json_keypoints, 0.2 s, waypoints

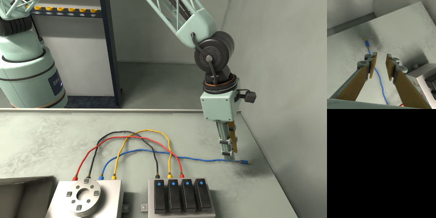R 960 -591 108, 33 -24 -91, -54 -84 2, 30. Camera 683 -938 599, 8 75 -66, 100 -6 6
{"arm": {"points": [920.9, -563.1, 217.6, 973.9, -570.5, 107.4, 946.9, -612.2, 108.4]}}

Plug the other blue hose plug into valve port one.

{"arm": {"points": [948.5, -567.9, 215.9, 1004.4, -562.0, 107.0, 987.0, -608.6, 106.9]}}
